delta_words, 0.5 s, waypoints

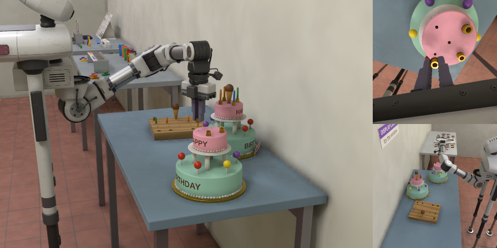R 41 459 1509, 0 100 0, 78 0 -63, 13. Base. Camera 709, 0 30 95, 100 0 0

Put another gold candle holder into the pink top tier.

R right 1 down 7 close 5 B500500500
